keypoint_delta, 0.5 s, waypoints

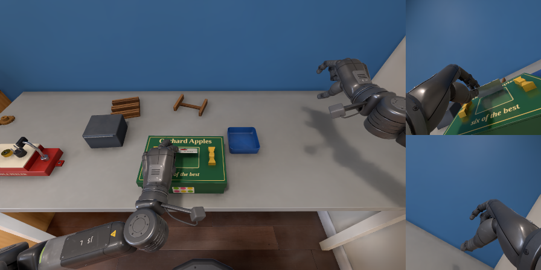R 359 311 505, -8 62 78, -6 -79 62, 46, tips 15 -7 124, 21 68 125, 5 41 64, -10 38 59, -22 37 54. L -87 442 325, 8 59 80, 5 80 -60, 0, tips 15 -41 124, 24 -52 126, 6 -53 124, -10 -43 56, -22 -42 51. Base. Head 0 46. Camera 572, 0 75 66, 100 0 0

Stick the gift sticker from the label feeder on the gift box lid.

R500500500501503497501496503t500500500i500499500m500500500r500500500l500500500 L500507513500536460500542467t501492497i498504499m499504498r500500500l500500500 B500500500 E500500
